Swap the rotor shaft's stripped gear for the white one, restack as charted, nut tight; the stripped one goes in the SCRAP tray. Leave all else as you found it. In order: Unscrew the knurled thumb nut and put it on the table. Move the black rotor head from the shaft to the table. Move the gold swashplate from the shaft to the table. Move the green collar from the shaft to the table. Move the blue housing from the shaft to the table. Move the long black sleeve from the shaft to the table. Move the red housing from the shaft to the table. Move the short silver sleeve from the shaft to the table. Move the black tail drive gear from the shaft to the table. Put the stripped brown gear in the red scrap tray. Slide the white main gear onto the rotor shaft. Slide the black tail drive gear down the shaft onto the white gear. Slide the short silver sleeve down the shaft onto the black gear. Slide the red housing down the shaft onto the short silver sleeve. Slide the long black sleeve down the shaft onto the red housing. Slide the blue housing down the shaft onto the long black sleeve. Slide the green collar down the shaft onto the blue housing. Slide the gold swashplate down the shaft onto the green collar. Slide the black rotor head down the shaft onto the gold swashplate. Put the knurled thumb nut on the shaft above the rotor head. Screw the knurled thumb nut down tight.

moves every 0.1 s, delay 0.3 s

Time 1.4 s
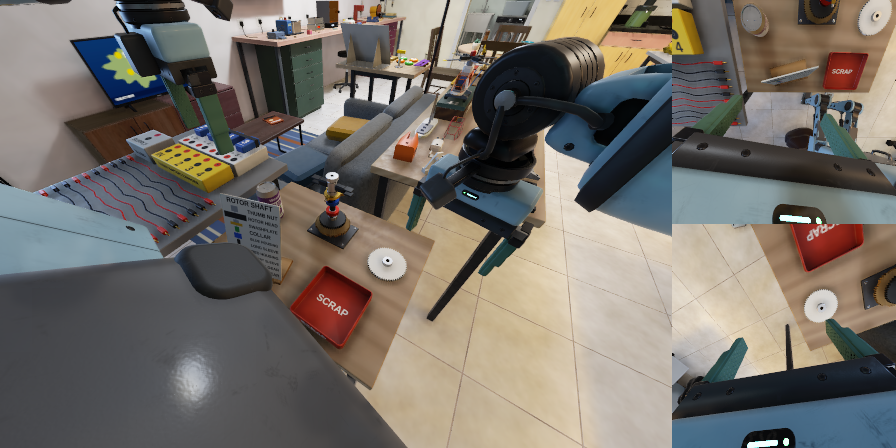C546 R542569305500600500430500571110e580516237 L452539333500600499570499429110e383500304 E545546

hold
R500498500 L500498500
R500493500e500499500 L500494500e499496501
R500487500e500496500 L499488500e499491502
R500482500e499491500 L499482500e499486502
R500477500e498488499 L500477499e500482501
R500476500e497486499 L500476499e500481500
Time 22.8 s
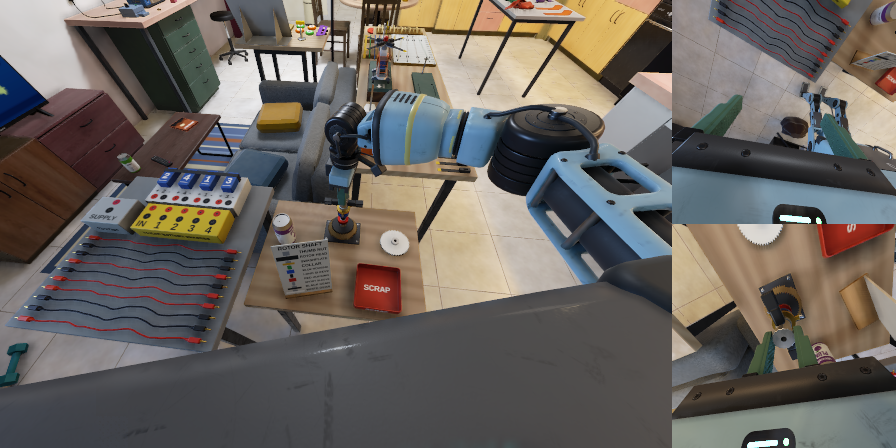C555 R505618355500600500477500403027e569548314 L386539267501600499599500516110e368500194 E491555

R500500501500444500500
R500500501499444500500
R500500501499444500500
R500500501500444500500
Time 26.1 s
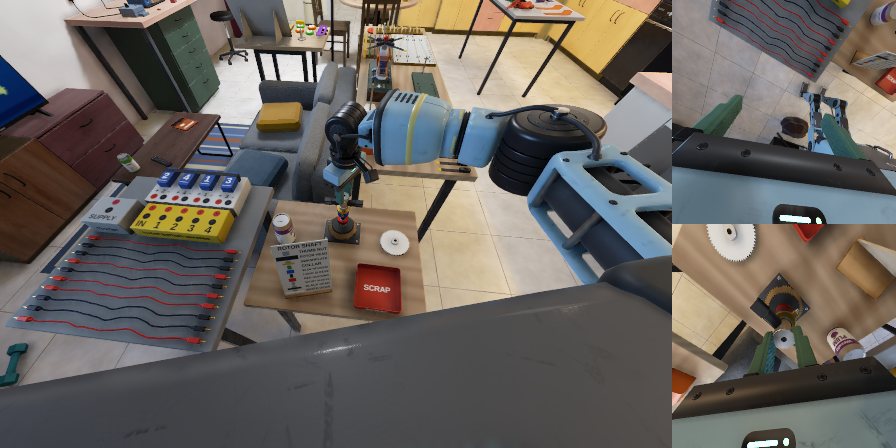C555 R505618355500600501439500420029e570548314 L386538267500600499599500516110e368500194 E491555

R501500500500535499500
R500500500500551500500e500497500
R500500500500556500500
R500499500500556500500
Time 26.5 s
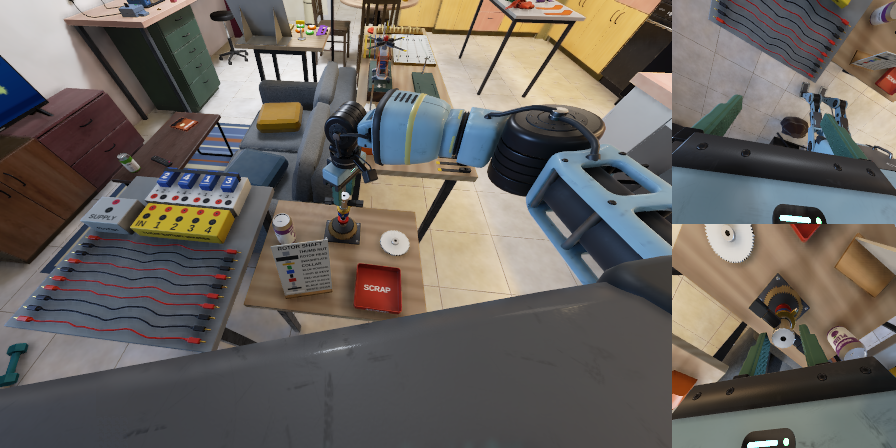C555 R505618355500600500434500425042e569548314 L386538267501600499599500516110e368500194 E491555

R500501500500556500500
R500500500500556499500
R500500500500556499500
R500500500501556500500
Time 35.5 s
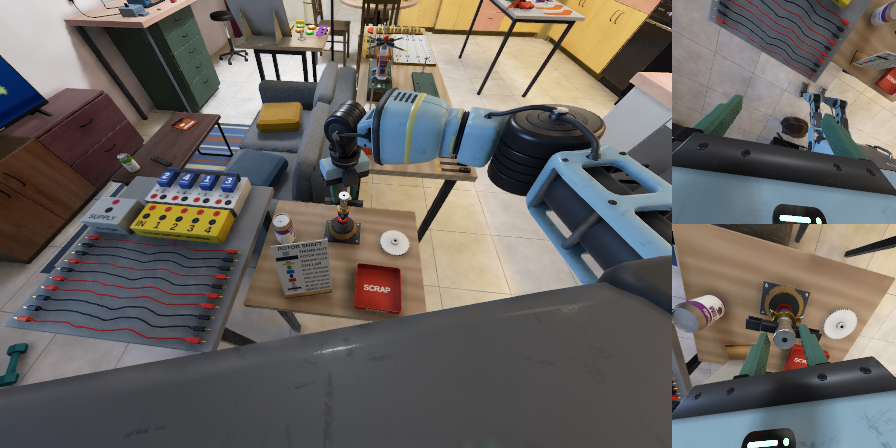C555 R505617355500600500597500524042e570548314 L386538267500600499599500516110e368500194 E491555

R500500500500556500500
R500500500500556500500
R500500500500556500500
R500500500500556499500
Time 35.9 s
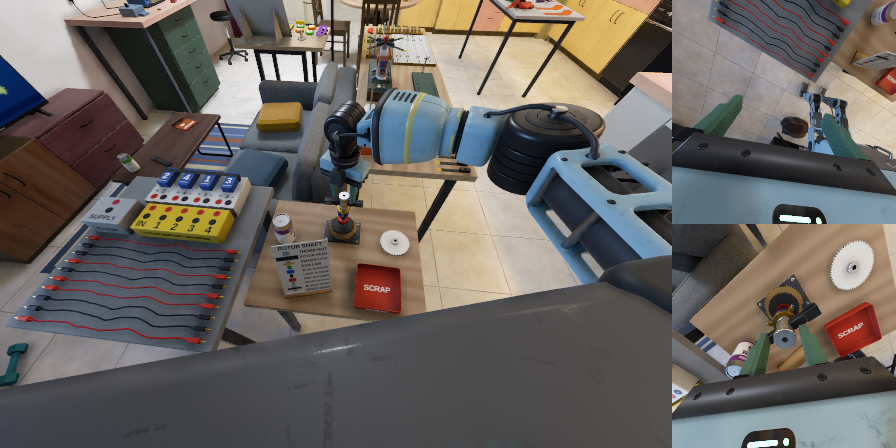C555 R505618355501600500588499452042e569548314 L386538267501600499599500516110e368500194 E491555

R500500500500557499500e499497500
R500500500501553500472
R500499500501533500500
hold
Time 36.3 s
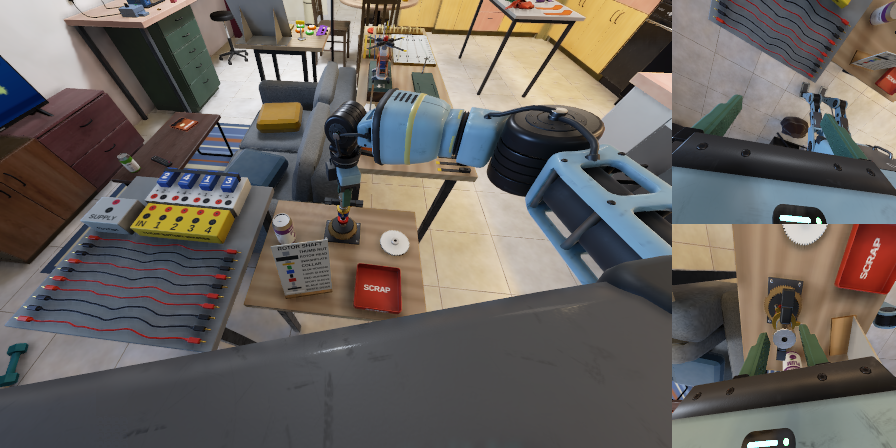C555 R505618355500600500523500403042e569548314 L386538267501600499599500516110e368500194 E491555

hold
hold
hold
R500500500500477500500
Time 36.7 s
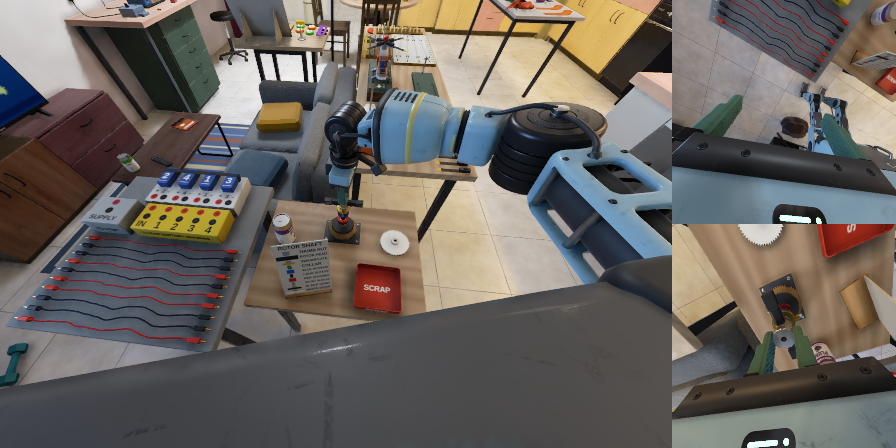C555 R505618355500600500473500404026e570547314 L386538267501600499599500516110e368500194 E491555

R500500500499453500500
R500500500499444500500
R500500500499444500500
R500499501499444500500
R500499501499444500500
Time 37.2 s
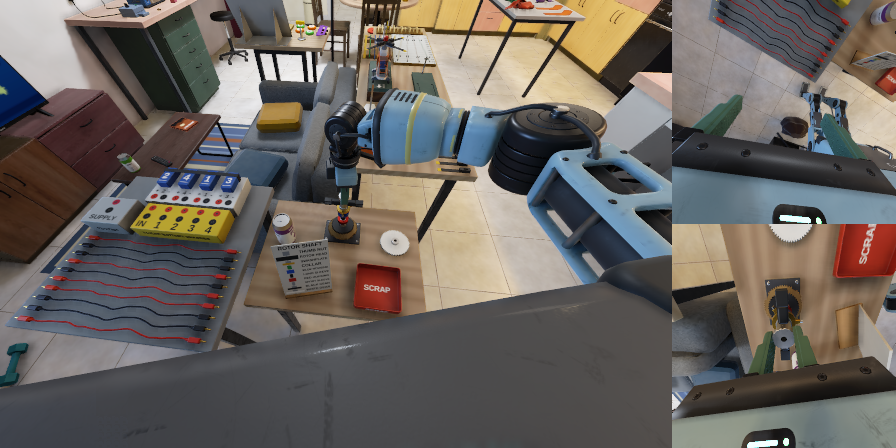C555 R505618355500600500517500401026e570548315 L386538267501600499599500516110e368500194 E491555

R500499501499444500500
R500499501499444500500
R499499501500444500500e498496501
R499499501500443500500
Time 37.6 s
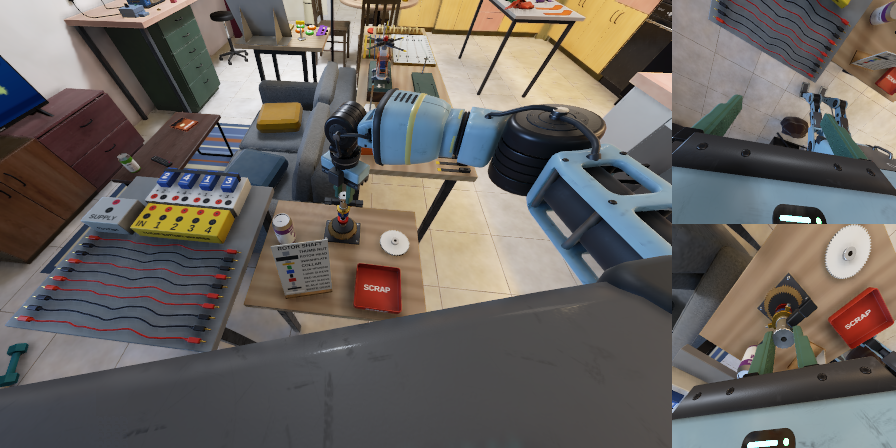C555 R505617355500600500585500447026e570548314 L386538267501600499599500516110e368500194 E491555

R499499501500443501500
R499499501499444501500
R499499501499444500500
R499499501499444501500
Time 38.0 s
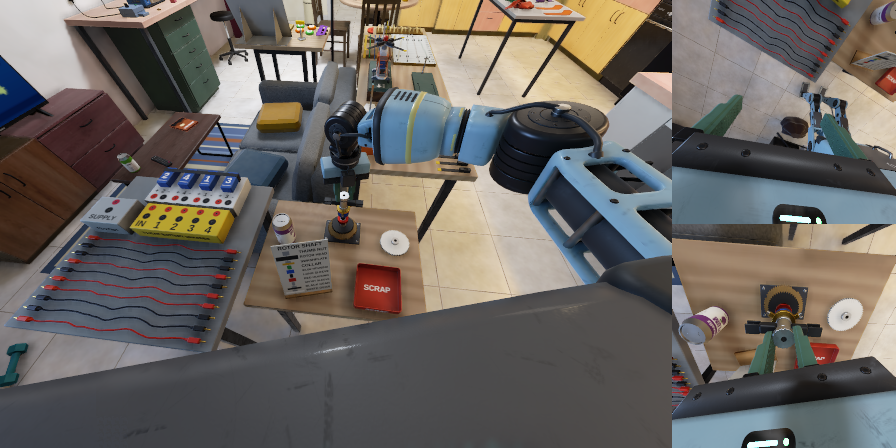C555 R505617355500600500598500518026e570547315 L386538267501600499599500516110e368500194 E491555

R498498501499444501500
R498498501499443501500
R498498501499443501500
R498498501499444501500
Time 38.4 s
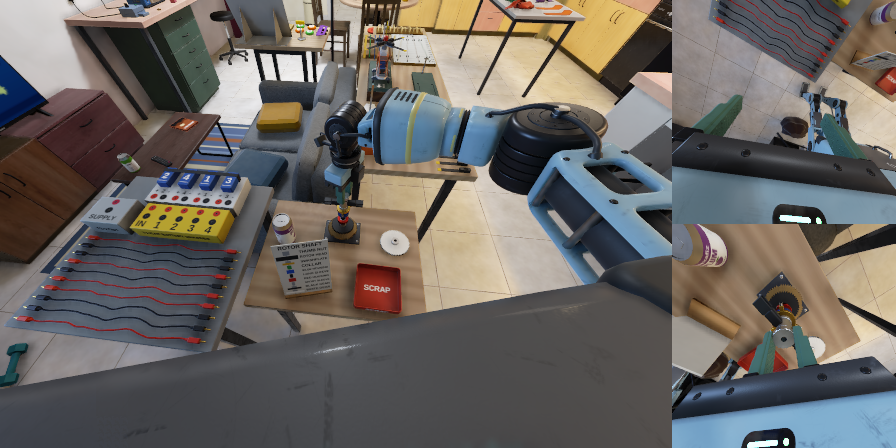C555 R505617355501600500543500590026e570547314 L386538267500600499599500516110e368500194 E491555

R498498500499444501500e499497500
R499499500499444501500
R499499500500444501500
R499500500500444500500
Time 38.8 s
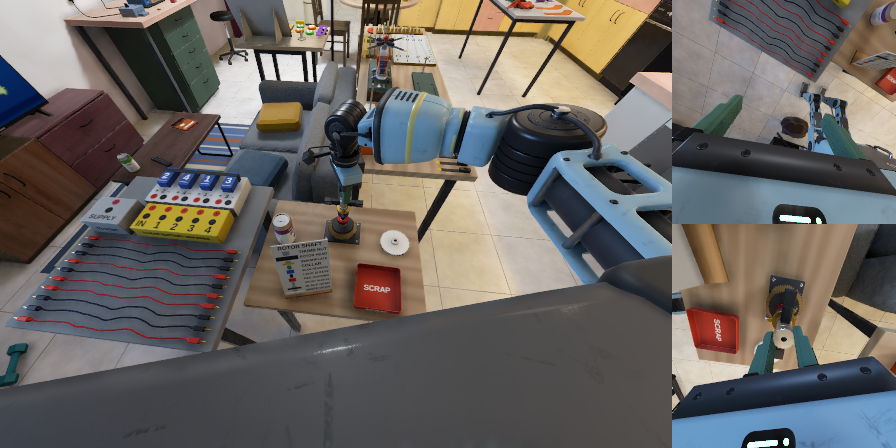C555 R505617355500600500461500592026e570548314 L386538267500600499599500516110e368500194 E491555

R499500500500443500500
R499500500500444500500
R499500500500444501500
R499499500499443501500
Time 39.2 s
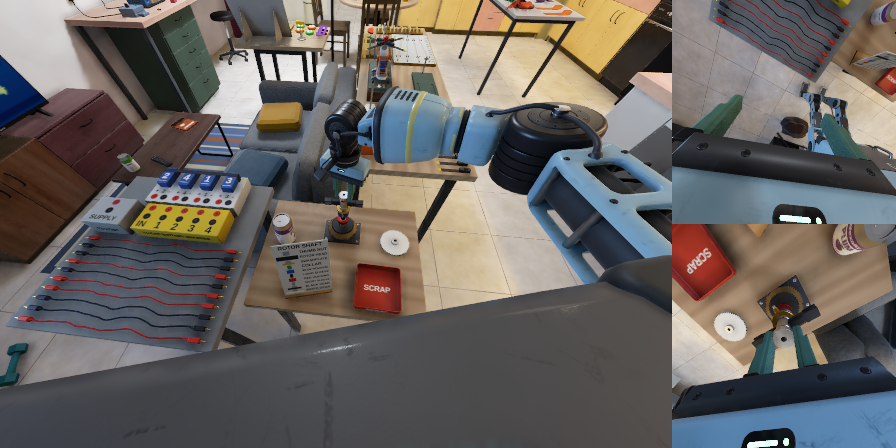C555 R505617355500600500409500542026e570547314 L386539267500600499599500516110e368500194 E491555

R500499500499444500500
R500499500500448500500
R500500500500467500500
R500500500500488500500
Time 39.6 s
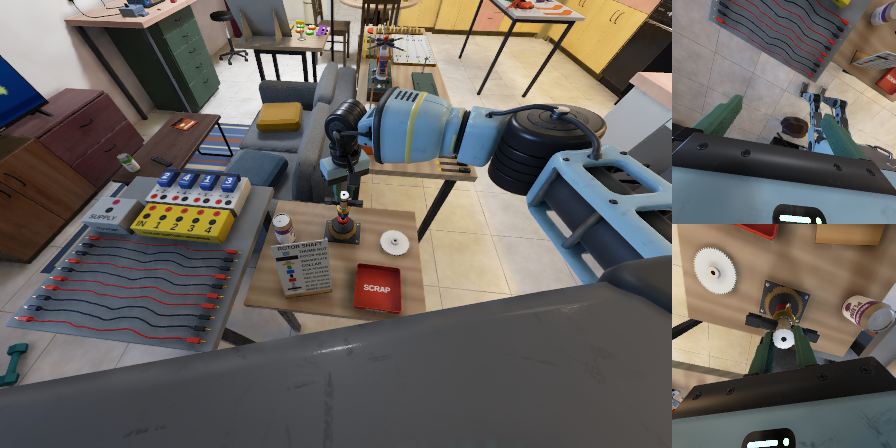C555 R505617355500600500413500451026e570548314 L386538267501600499599500516110e368500194 E491555

R500500500500498500500
hold
hold
R500496500
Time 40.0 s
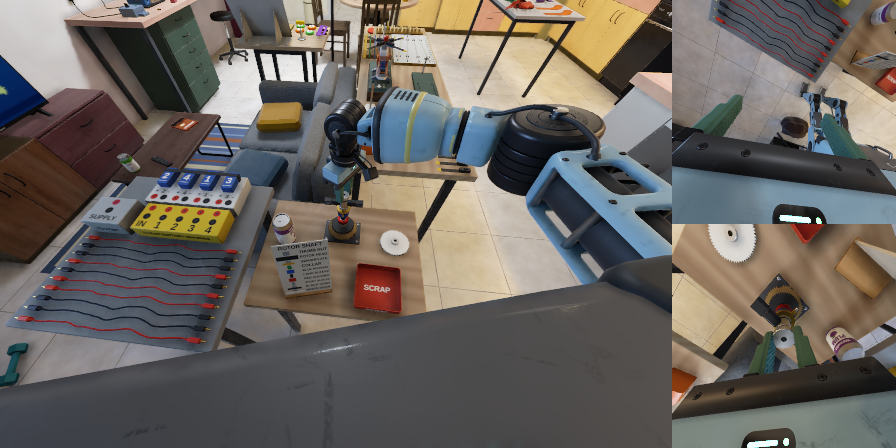C555 R505617355500600500439500421026e570548314 L386538267501600499599500516110e368500194 E491555

R501492499500501500500
R503485495500503500500e508488500
R506483488500508500500
R513496477500518500500
R518515467500526500500
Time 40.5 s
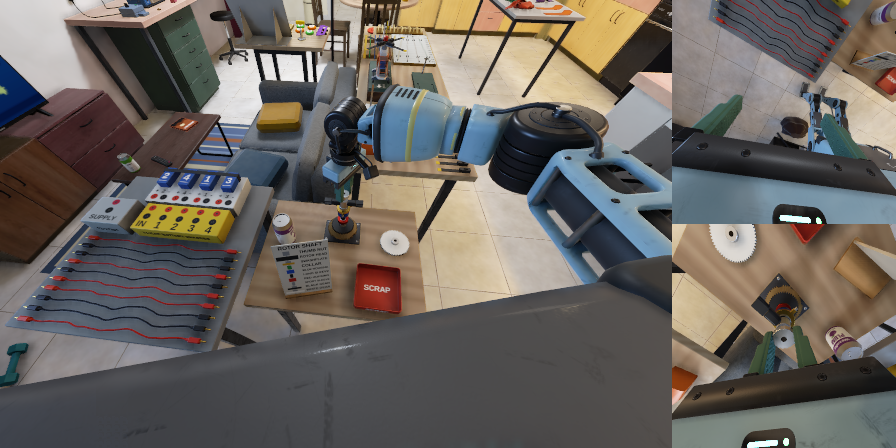C555 R505615355500600500439500421026e570547314 L386538267501600499599500516110e368500194 E491555

R518532469500529500500
R514543476499529500500
R511548480499529500500
R510548481500528500500
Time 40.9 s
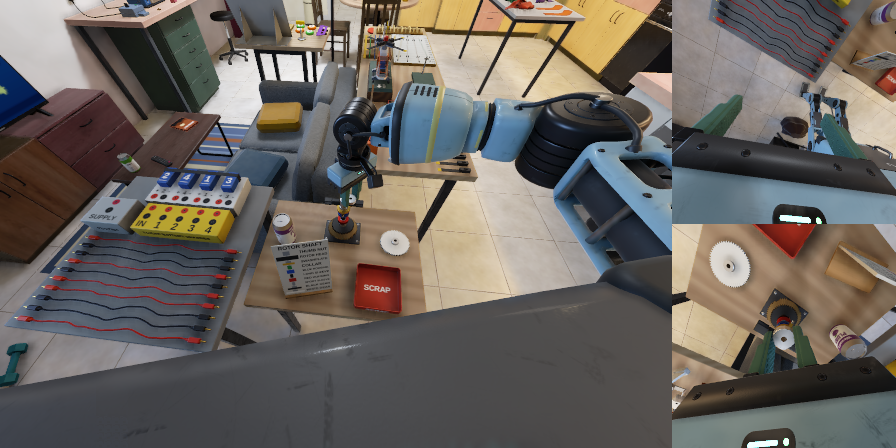C555 R510614346500600501422500438026e580544313 L386538267501600499599500516110e368500194 E491555

R510547483501526500500
R508547486500523500500
R505545491500514500500e496522496
R503542495
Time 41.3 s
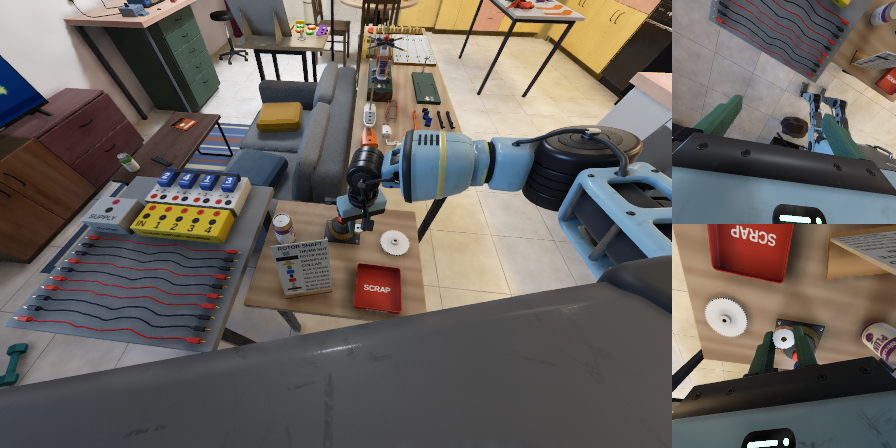C555 R515633336500600500403500477026e585555311 L386538267501600499599499516110e368500194 E491555

R501532498
R501523500
R500516501500500500500
R500512500
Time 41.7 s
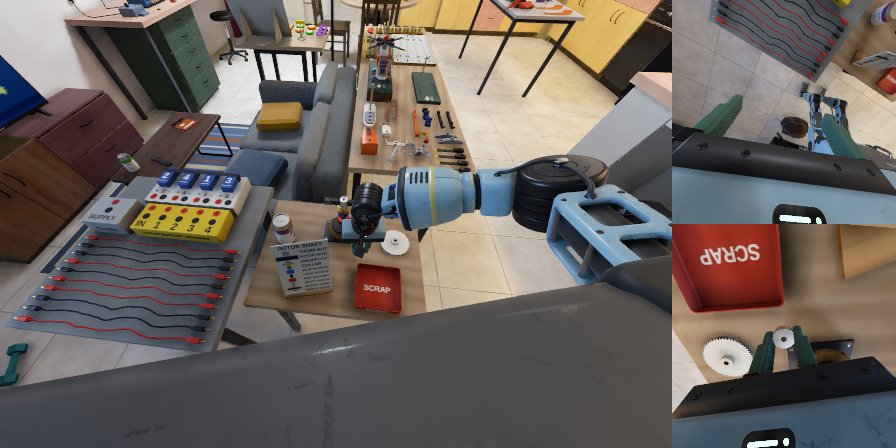C555 R518653332500600500400500498026e584565309 L386538267501600499599500516110e368500194 E491555

R500506500
hold
hold
R500503500
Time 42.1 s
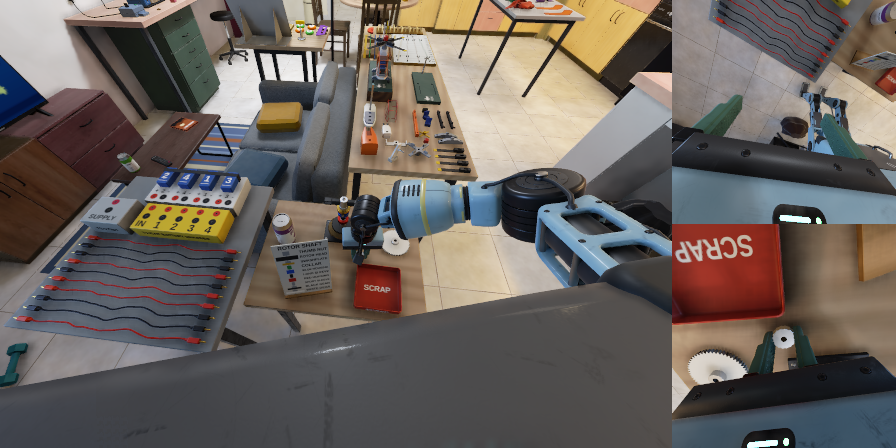C555 R518661332500600500400500498026e582569308 L386538267500600499599500516110e368500194 E491555

R500504500
R500505500
hold
hold
R500502500
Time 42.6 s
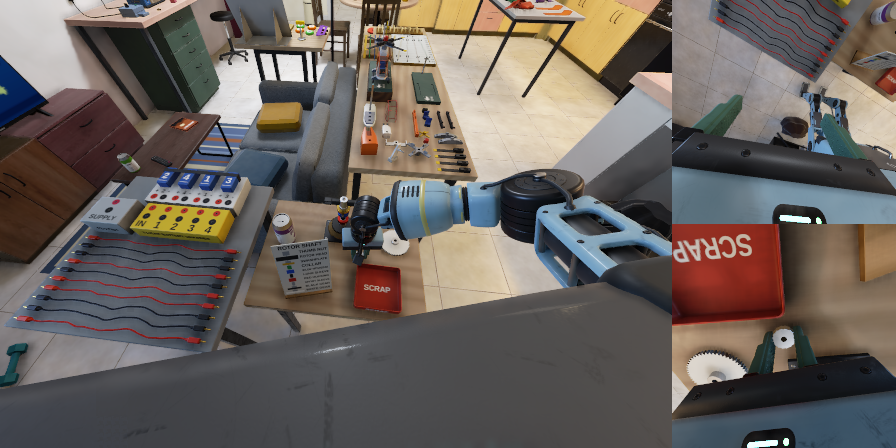C555 R518661332500600500400500498026e582569308 L386538267500600499599500516110e368500194 E491555

R500500500500500500523
hold
hold
hold
R500498499
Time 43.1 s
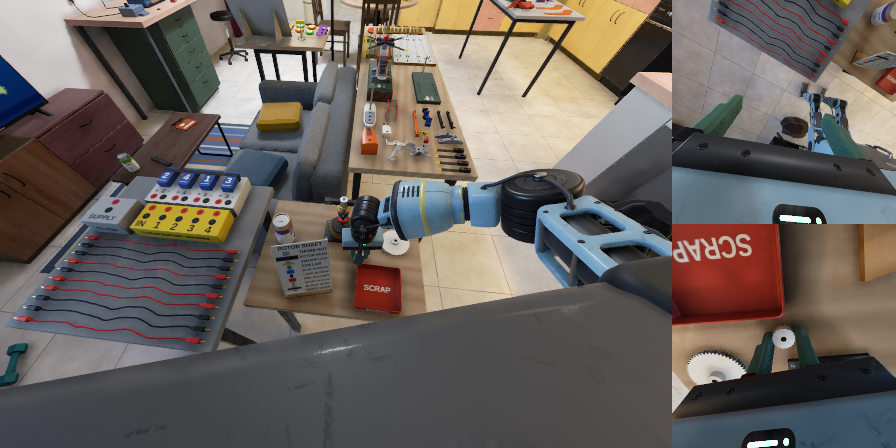C555 R518661332500600500400500498029e582569308 L386538267501600499599500516110e368500194 E491555

R500490500
R500480500
R500468501
R500460501500502500500
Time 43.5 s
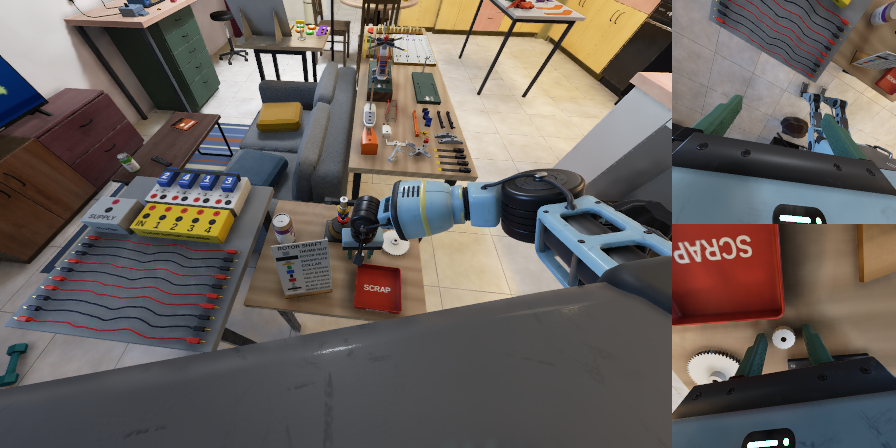C555 R518660331500600500400500498049e582569308 L386538267501600499599500516110e368500194 E491555

R499460501500515500500
R499466501500530500500
R499470501499538500500
R499471502499540500500e503487502
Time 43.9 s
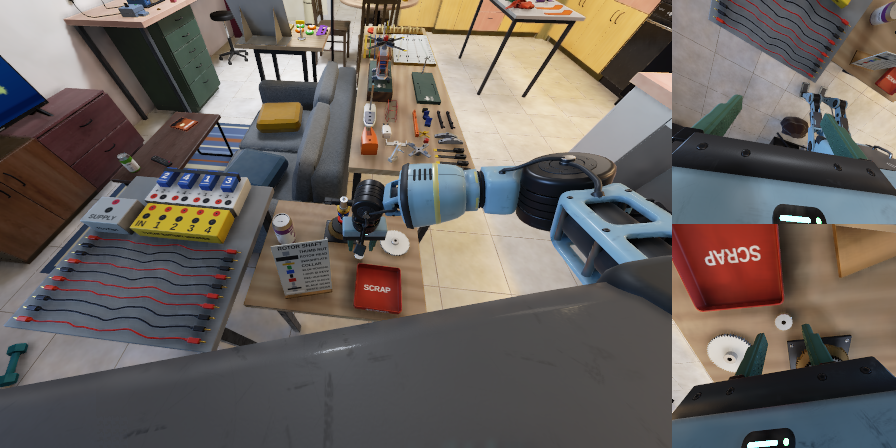C555 R518648332500600500400500500049e586562309 L386538267501600499599500516110e368500194 E491555

R498471502500540499500
R498471503500541499500
R499472502500541500500
R499471502500541500497
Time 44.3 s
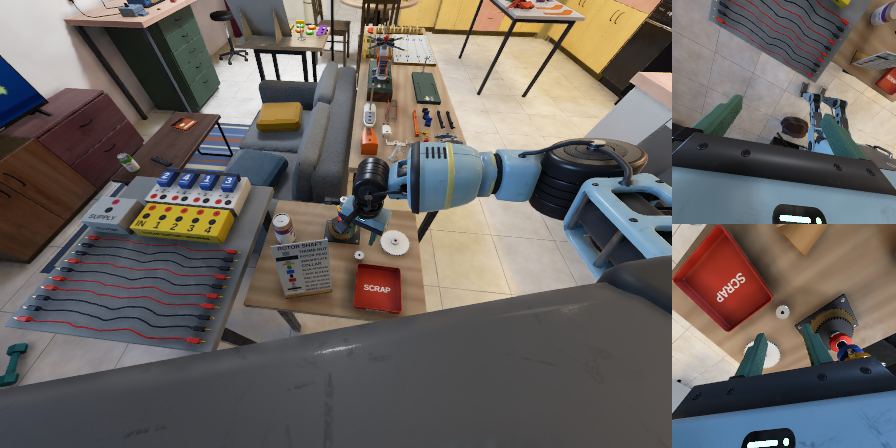C555 R517632333500600500417500555049e589557309 L386538267501600499599500516110e368500194 E491555

R498472503500541500500
R496474506500540500500
R493477513500534499500
R488480521500526499500
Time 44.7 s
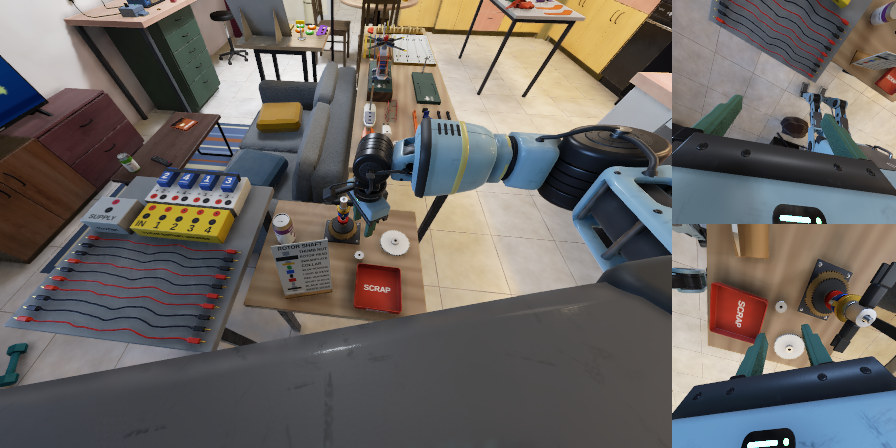C555 R517620333500600500464500593046e590552310 L386538267501600499599500516110e368500194 E491555

R482487533500515500500e472491508
R477495540
R479506537
R485516527
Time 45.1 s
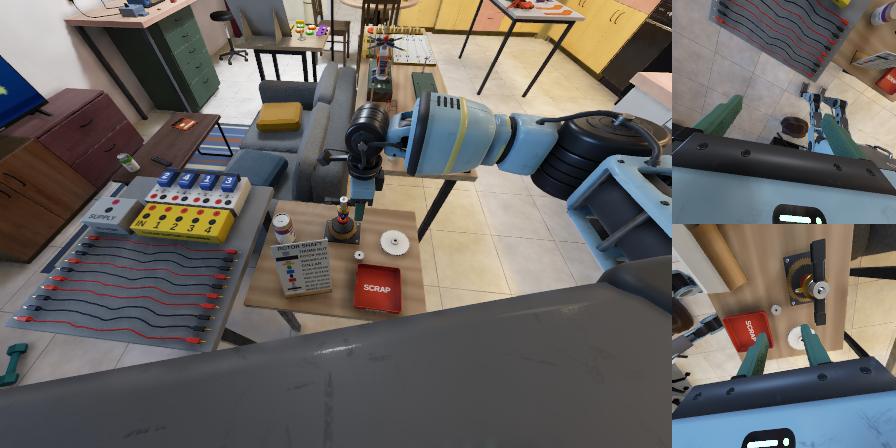C555 R514611339501600500507500600046e586548312 L386538267500600499599500516110e368500194 E491555

R493525515
R498530505
R500525501
R500517499
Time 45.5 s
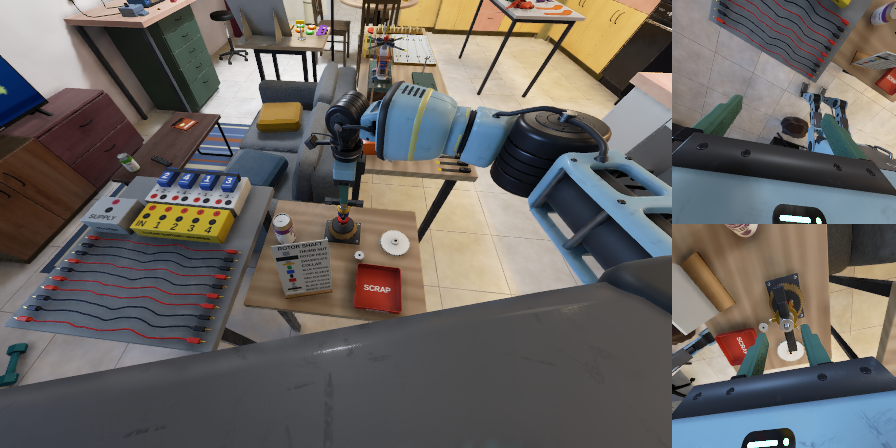C555 R505614354500600499511501599046e572549314 L386538267500600499599500516110e369500194 E491555

R500509500
hold
hold
hold
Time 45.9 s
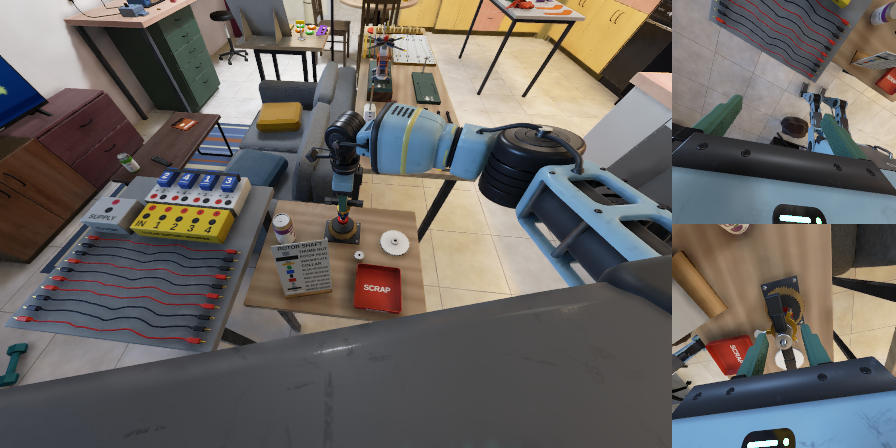C555 R505623355500600499511501599046e569554314 L386538267500600499599500516110e368500194 E491555

hold
R501499499
R501499499500500500464
hold
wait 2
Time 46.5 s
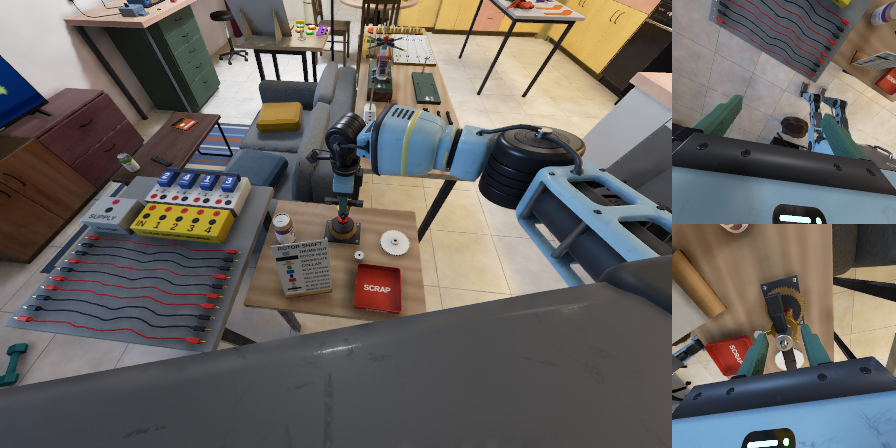C555 R505623355500600500511500599046e569555313 L386538267501600499599500516110e368500194 E491555

hold
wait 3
R500493500
R500486500
R500477500
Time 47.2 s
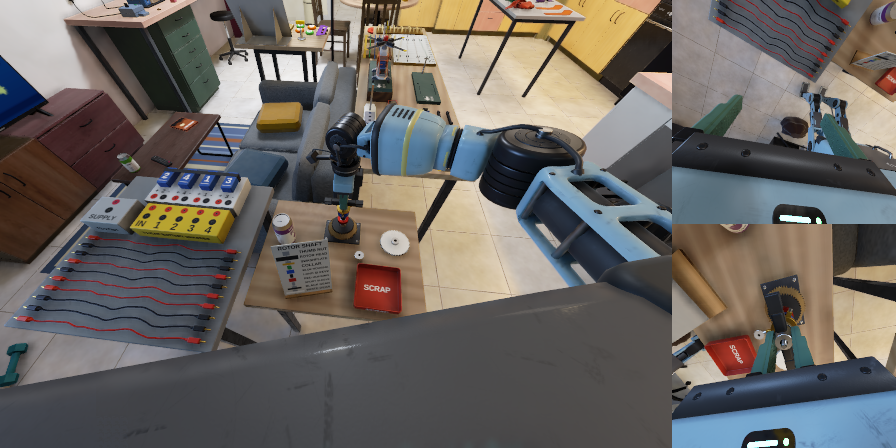C555 R505623355500600500511500599021e570554313 L386538267501600499599500516110e368500194 E491555

R502472498500499500500
R512471492500494500500
R525478485500489500500
R536489478500484500500
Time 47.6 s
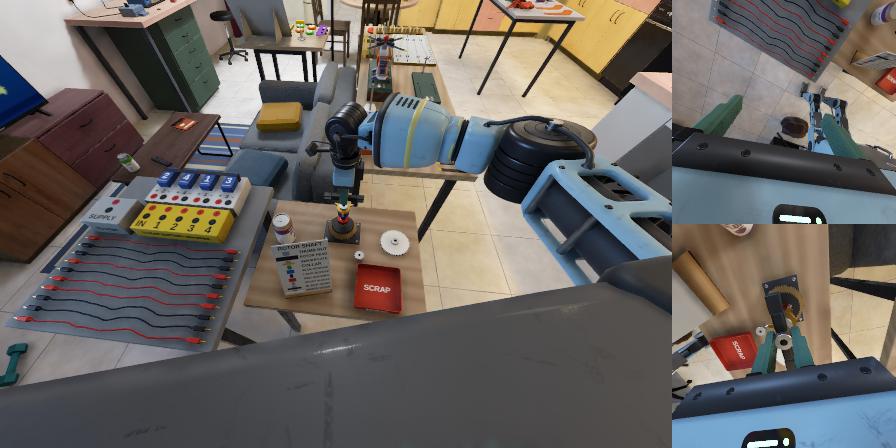C555 R505616355500600500511500599021e570552314 L386538267501600499599500516110e368500194 E491555

R542501474499480500500
R542514474499477500500
R540523476499476500500
R537529477499475500500
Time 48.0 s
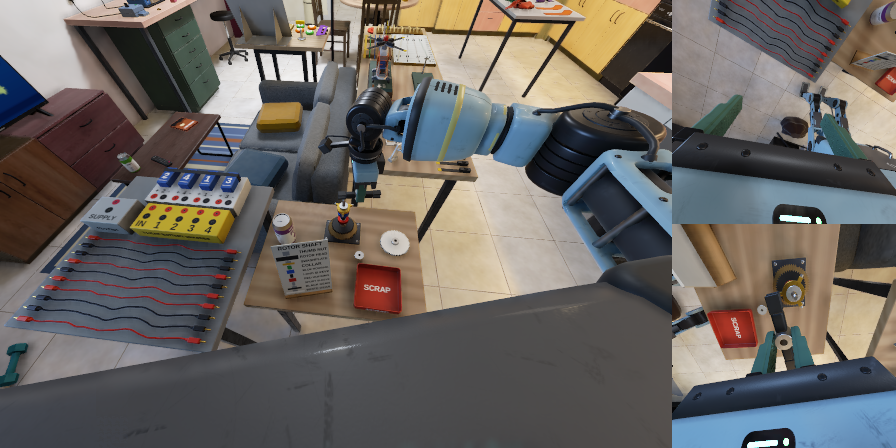C555 R517609347500600501491499600021e583547312 L386538267501600499599499516110e368500194 E491555

R535532478500475500500e532508483
R535533479500475500500e530507482
R535533479500475500500
R535533479500475500500
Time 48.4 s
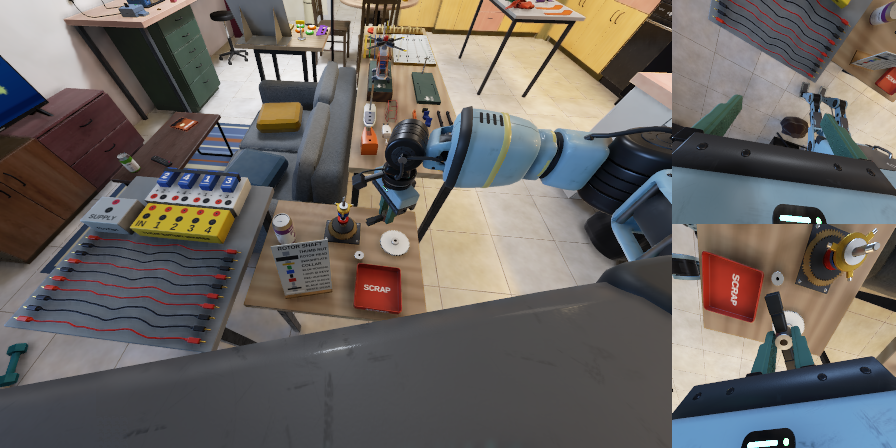C555 R534619337500600500456500590021e602550305 L386538267501600499599499516110e368500194 E491555

R535534479499475500500
R531534482499476500500
R526537484500478500500
R517539489500487500500
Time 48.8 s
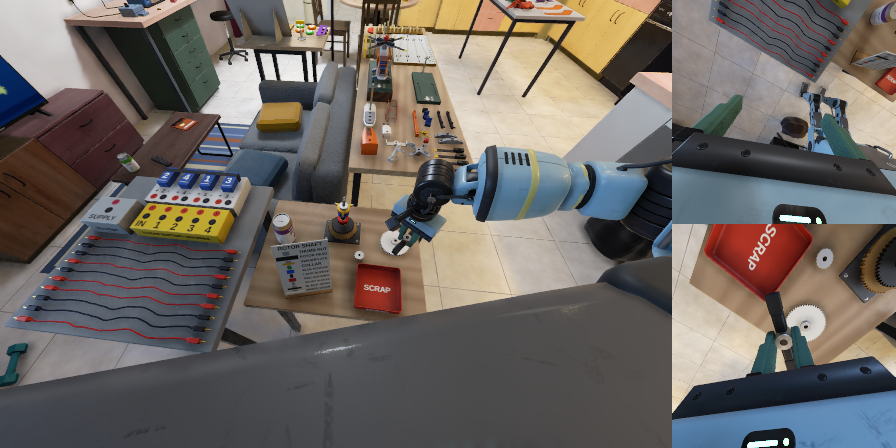C555 R547632329500600500429500570021e614554297 L386538267501600500599499516110e368500194 E491555

R509538495
R503531499e492511503
R500523500
R500516501501500500500
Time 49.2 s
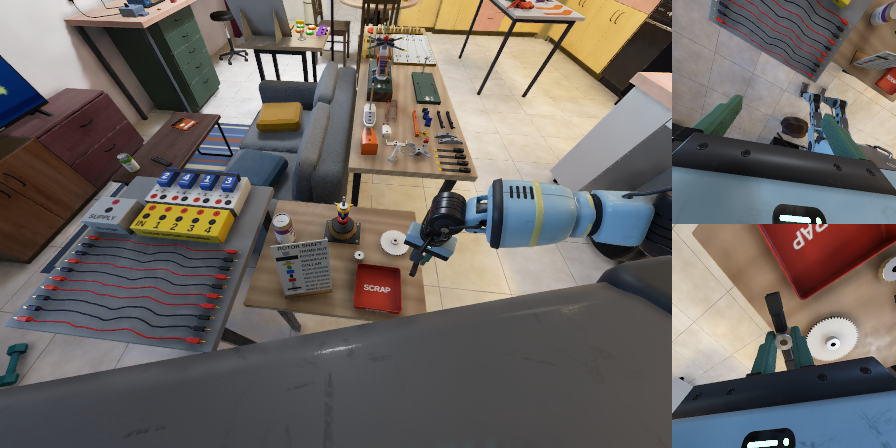C555 R558648322500600499412500547021e620559290 L386538267501600499599500516110e368500194 E491555

R500511500
R500505500
hold
R500502499
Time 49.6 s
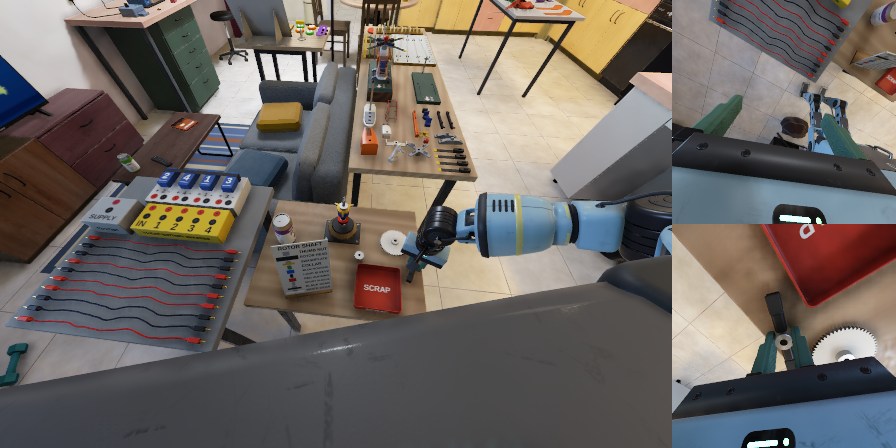C555 R559659322500600500411500546021e618563291 L386539267501600499599500516110e368500194 E491555

hold
R500502499500500500521
hold
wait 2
R500498500
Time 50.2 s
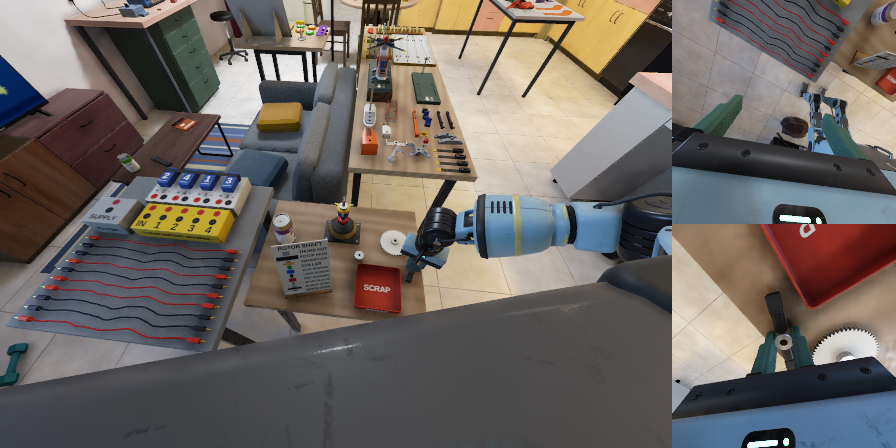C555 R559660322500600500411500546021e617564291 L386539267501600499599500516110e368500194 E491555

R500491500
R500482501
R499470502
R495461502499502500503
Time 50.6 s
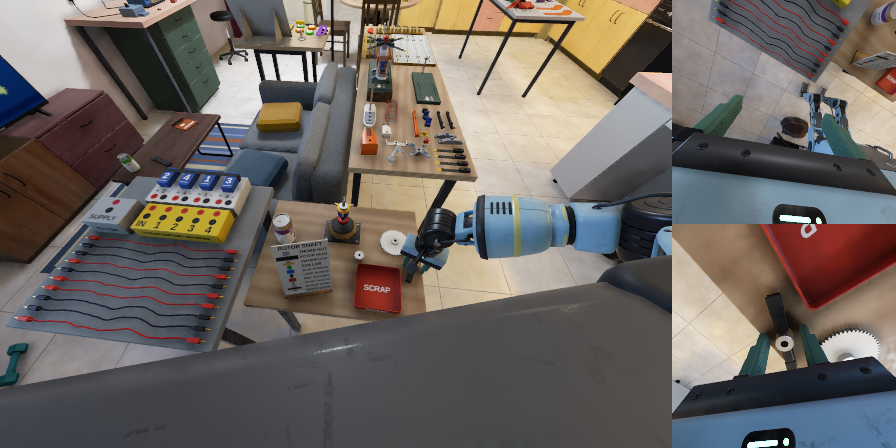C555 R559661322500600500411500546042e617564291 L386538267501600499599500516110e368500194 E491555

R486459508500513500500
R477461514500525500500
R470463518500531500500e482489518
R468466519500533500500
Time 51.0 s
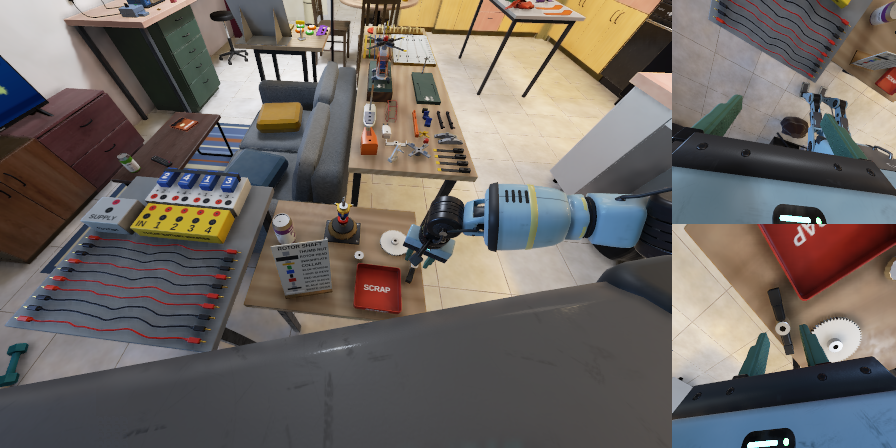C555 R558649323500600500412500548045e620559290 L386538267501600499599500516110e368500194 E491555

R468467520500533499500
R468467520499534500504
R467466520500534500500
R466467520500533500500
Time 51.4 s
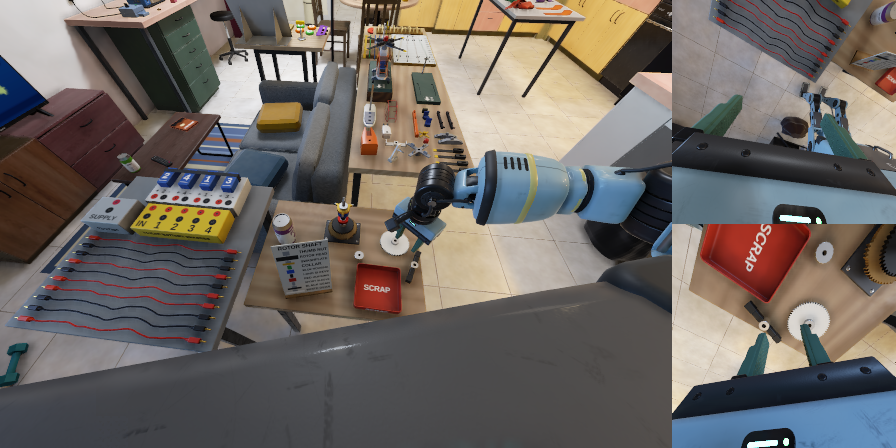C555 R547632330500600501440499580045e614554297 L386539267500600499599500516110e368500194 E491555

R465470521500531500500
R463475523500527500500
R460483525501516500500e458491517
R458492525501506500500
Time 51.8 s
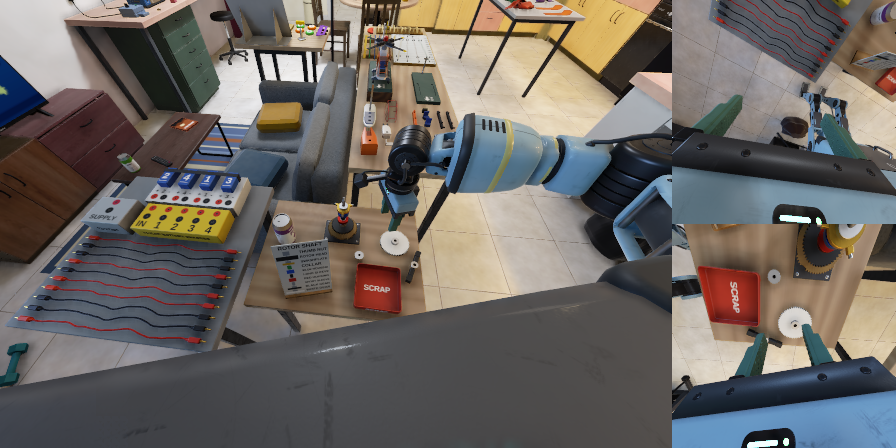C555 R532618338500600500486500599049e602551305 L386539267500600499599500516110e368500194 E491555

R460499524
R465505521
R478518514
R491529506
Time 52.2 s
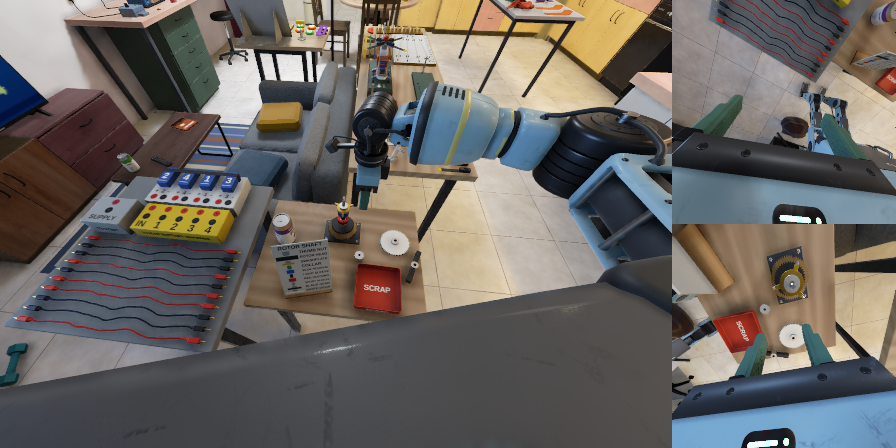C555 R515610348500600500512500599049e584548312 L386538267500600499599500516110e368500194 E491555

R499532502
R501530501
R500523500
R500516499
